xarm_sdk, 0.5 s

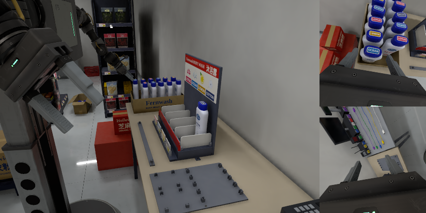R 311 -563 475, 63 -14 -77, -75 16 -64, 70. L 332 655 219, 68 5 -73, 7 -100 0, 82. Base. Camera 417 -879 607, 7 92 -38, 100 -8 -1
right.set_servo_cartesian([311.1, -562.9, 474.8, -140.1, 0.0, -102.3])
right.set_gripper_position(543)
left.set_servo_cartesian([332.1, 655.2, 219.5, 179.9, -43.0, 4.3])
left.set_gripper_position(635)
base.move(0.0, 0.0, 0.0)

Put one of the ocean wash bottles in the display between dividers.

right.set_servo_cartesian([312.1, -562.8, 474.5, -140.1, 0.0, -102.4])
left.set_servo_cartesian([351.6, 656.2, 192.8, 179.9, -43.0, 4.6])
base.move(0.1, 0.0, 0.0)
